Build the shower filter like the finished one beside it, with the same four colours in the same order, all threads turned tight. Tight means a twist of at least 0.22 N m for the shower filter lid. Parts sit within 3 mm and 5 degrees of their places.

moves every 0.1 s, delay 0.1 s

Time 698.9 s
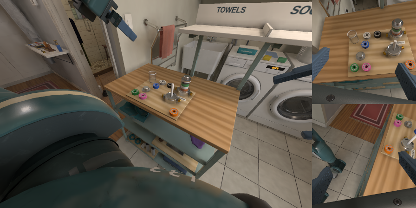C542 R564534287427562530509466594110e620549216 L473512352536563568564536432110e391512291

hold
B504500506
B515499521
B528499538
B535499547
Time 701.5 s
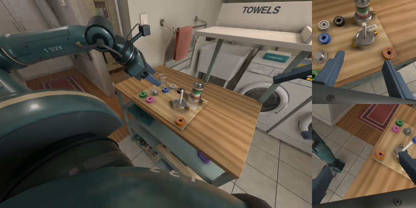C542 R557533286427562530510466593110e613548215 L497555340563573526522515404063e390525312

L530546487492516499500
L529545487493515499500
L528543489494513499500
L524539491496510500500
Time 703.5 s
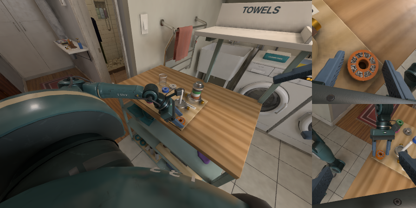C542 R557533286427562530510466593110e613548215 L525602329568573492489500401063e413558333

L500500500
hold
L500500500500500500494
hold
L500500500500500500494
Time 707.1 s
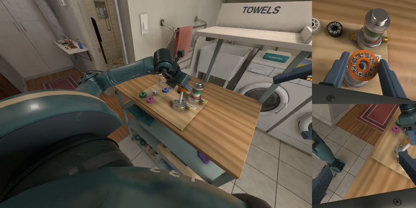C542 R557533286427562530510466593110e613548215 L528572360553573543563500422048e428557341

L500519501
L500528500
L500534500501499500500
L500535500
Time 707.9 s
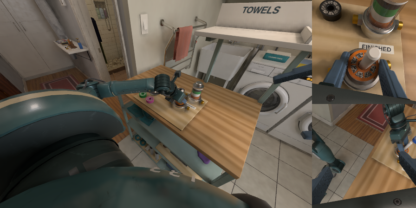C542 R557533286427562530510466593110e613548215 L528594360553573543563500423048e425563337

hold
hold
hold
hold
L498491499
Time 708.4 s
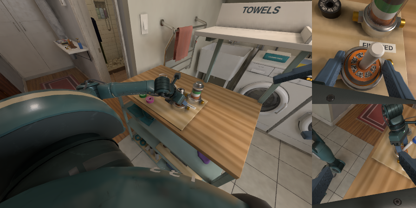C542 R557533286427562530510466593110e613548215 L528595360553573543563500423063e425564337

L496482498
L497477500
L499477504500498500500
L502479510500496500500
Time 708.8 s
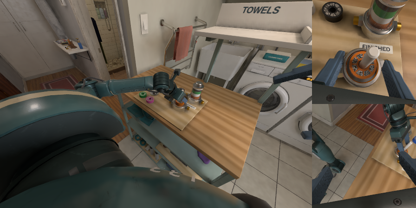C542 R557533286427562530510466593110e613548215 L527588360553573544564500423063e425561338

L505481514500495500500
L509484519500493500500e519497508
L510487523500491500500
L510490527500489500500
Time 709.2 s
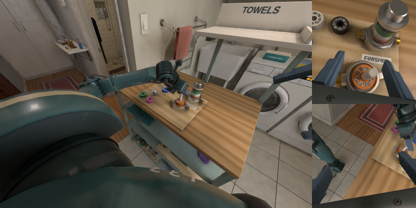C542 R557533286427562530510466593110e613548215 L530580367548573548570500429063e432560341

L508493528500489500500
L505497527500489500500
L501500527500489500500
L497502527500489500500
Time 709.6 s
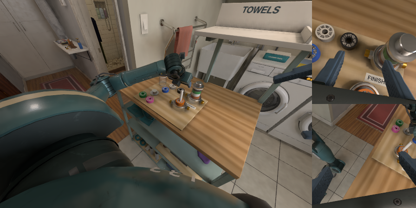C542 R557533286427562530510466593110e613548215 L533578379540573555581500442063e440560343

L493506527500489500500
L489509527500489500500
L485512528500488500500
L481517531501487500500
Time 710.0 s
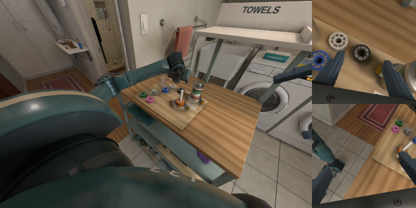C542 R557533286427562530510466593110e613548215 L529580390530573561590500456063e442561343

L480520533501487500500
L485518526500490500500
L492514516500494500500
L497508507
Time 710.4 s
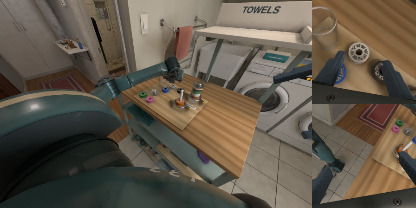C542 R557533286427562530510466593110e613548215 L522588402520573565596500471063e442563342

hold
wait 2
L500500500
L500501501
L502509506
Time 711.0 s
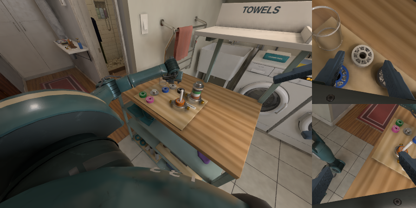C542 R557533286427562530510466593110e613548215 L522589403519573566596500472063e442563342

L504518511
L505525514
L504527514
L504523511
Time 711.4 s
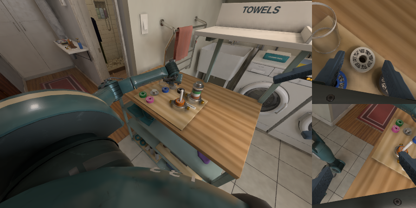C542 R557533286427562530510466593110e613548215 L524597408519573565596500472063e446566342

L502515507
L501507503
hold
hold
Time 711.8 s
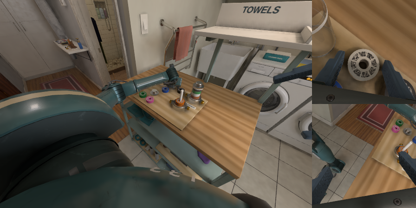C542 R557533286427562530510466593110e613548215 L524603411519573566596500472063e447568341

L500499500500500500494
hold
L500500500500500500494
L500500500
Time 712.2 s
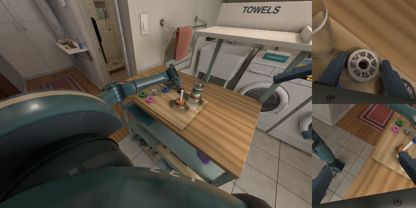C542 R557533286427562530510466593110e613548215 L524603411519573566596500472053e447568341

L500500500500500500494
hold
L500500500500500500494
hold
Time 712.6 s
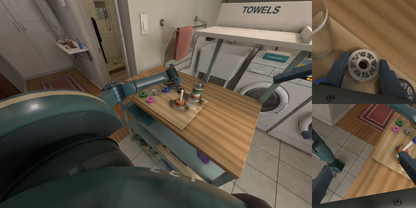C542 R557533286427562530510466593110e613548215 L524603411519573566596500472048e447568341

hold
hold
L500491500
L500481499
L500474497500502500500
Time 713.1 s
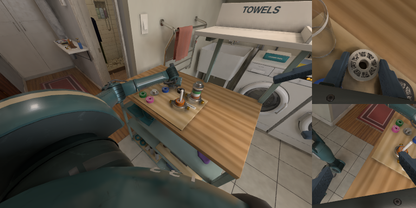C542 R557533286427562530510466593110e613548215 L525599411519573566596500472048e447566342

L500474494500504500500
L502474492500505500500
L502477489500506500500
L502479486500507500500
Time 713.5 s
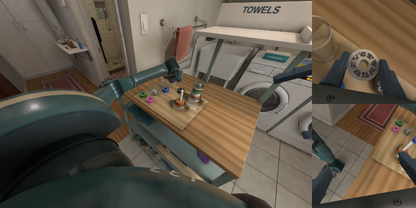C542 R557533286427562530510466593110e613548215 L525588407524573564594500465048e444563343

L501481483500507500500
L501483481500507500500
L502485478500508500500
L503487474500510500500
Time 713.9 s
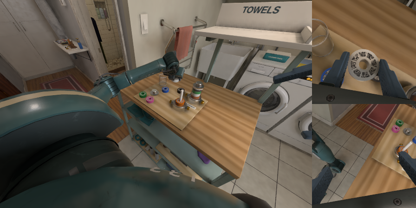C542 R557533286427562530510466593110e613548215 L526581399531573561589500455048e440560343

L503488469499512500500
L503487462499514500500
L504485455500516500500
L504485452500516500500
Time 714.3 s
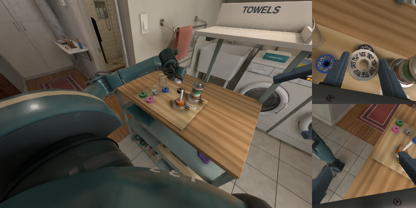C542 R557533286427562530510466593110e613548215 L527575383543573553578500437048e433558342

L504487452500515500500e487492498
L503492457500512500500e492492499
L503495463499509500500
L502499474499506500500
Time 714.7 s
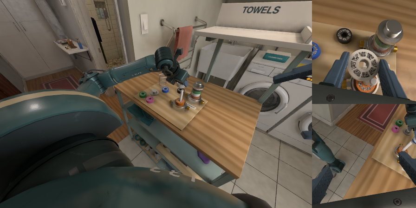C542 R557533286427562530510466593110e613548215 L528571364552573545566500424048e429556341

L501502485500503500500
L500503493
hold
L500500500
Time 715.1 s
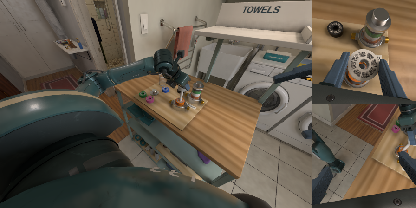C542 R557533286427562530510466593110e613548215 L528571360553573543563500423048e429556341

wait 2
L501503500
L501507500
L500511500
L499515500500501500500
L500522500
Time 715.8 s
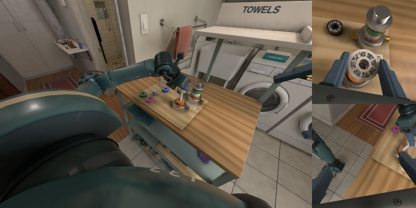C542 R557533286427562530510466593110e613548215 L528575360553573543563500423048e428557340

L500529500
L500530500
L500526500
L500519500
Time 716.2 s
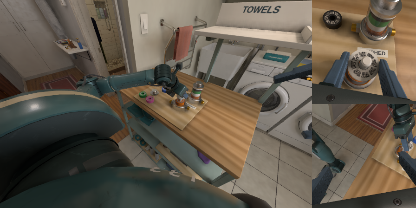C542 R557533286427562530510466593110e613548215 L528588360553573543563500422048e425561338

L500511500500500500515
L500505500
hold
hold
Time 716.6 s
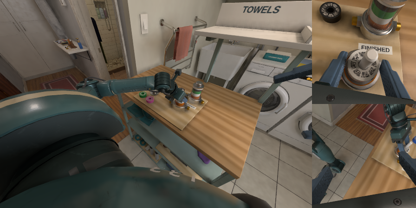C542 R557533286427562530510466593110e613548215 L529591360553573543563500422063e425562338

hold
hold
L495494497
L489489495
L484487495500499500500
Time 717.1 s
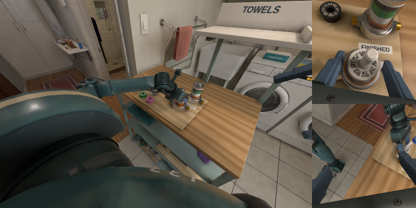C542 R557533286427562530510466593110e613548215 L527589359553573543563500422063e423560337

L482489497500497500500
L479491501500494500500
L477493504500492500500
L473496506499490500500
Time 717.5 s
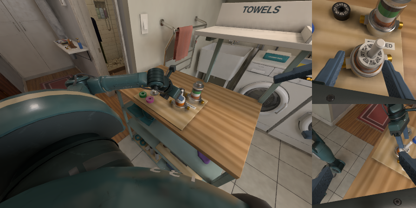C542 R557533286427562530510466593110e613548215 L519585359550573546568500426063e416555335

L469497509499487500500
L466499514500482500500
L463502517500479500500
L458503519500476500500
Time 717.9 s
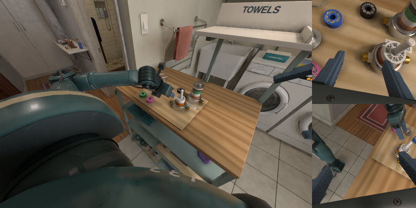C542 R557533286427562530510466593110e613548215 L505584363539573556582500443063e408549331

L455503520500474500500
L453504520500473500500
L452505520500474501500
L456505519500478501500
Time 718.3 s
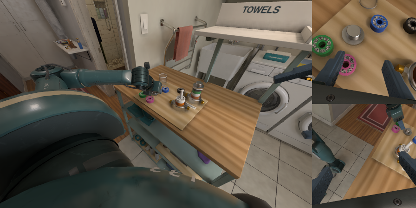C542 R557533286427562530510466593110e613548215 L486586372516573566598499478063e402542327

L463507517500483500500
L474508513500489500500
L485507509500494501500
L494505505
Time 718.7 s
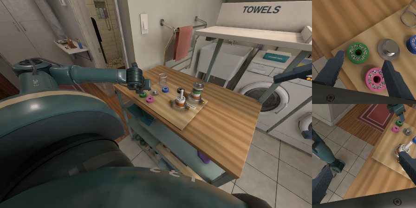C542 R557533286427562530510466593110e613548215 L472588378500573568600500500063e399538325

L498502502500499500500
hold
hold
L501509506
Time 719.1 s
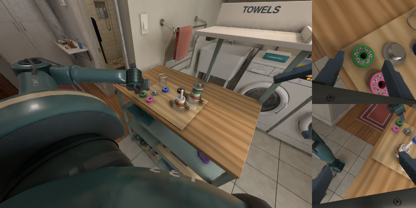C542 R557533286427562530510466593110e613548215 L471589379499573568600500501063e399538325

L501519512
L501527515
L501528515
L501522512
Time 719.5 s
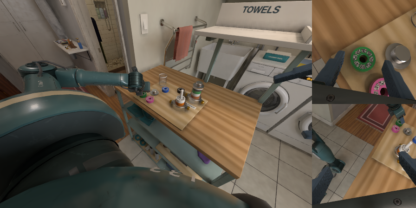C542 R557533286427562530510466593110e613548215 L471598384499573568600500501063e402543327

L500515508
L500507504
hold
hold
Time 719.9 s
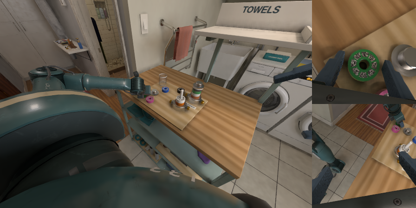C542 R557533286427562530510466593110e613548215 L471603387499573568600500501063e402545327

hold
L500500499500500500494
hold
L500500500
L500500500500500500494
hold
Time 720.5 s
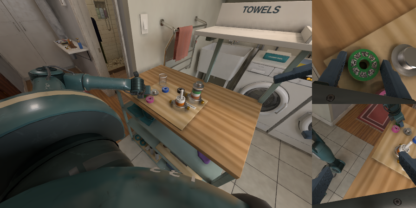C542 R557533286427562530510466593110e613548215 L471603387499573568600500501052e402545327

L500500500500500500494
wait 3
L500500500500500500494
hold
hold
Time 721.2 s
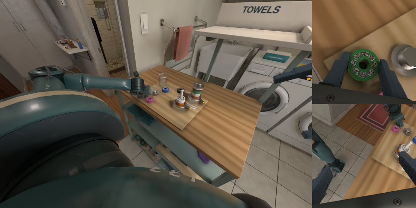C542 R557533286427562530510466593110e613548215 L471603387499573568600500501048e402545327

L502491499
L505483498
L509478496500502500500
L514478494500505500500
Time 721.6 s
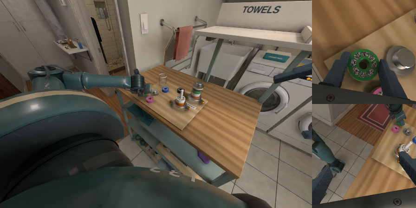C542 R557533286427562530510466593110e613548215 L474597386500573568600500500048e403544327

L520478491500508500500
L526478489500511500500
L533478485500515500500
L539478483500519500500e511504508
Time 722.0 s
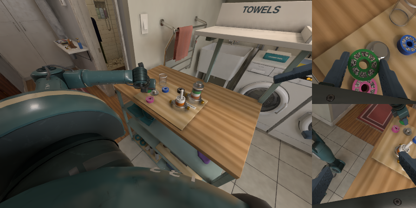C542 R557533286427562530510466593110e613548215 L484588381511573567599500484048e405546329

L543478481500523500500
L545477479500525500500
L546477478500525499500
L547477478500525499500
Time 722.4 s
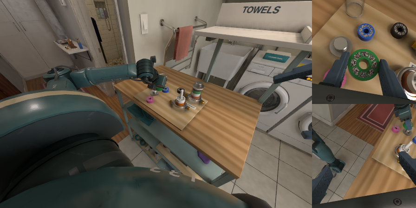C542 R557533286427562530510466593110e613548215 L503578372533573559587500451048e411549333

L546480478500523500500
L543484478500520500500
L537490481500515500500
L530496485500511500500
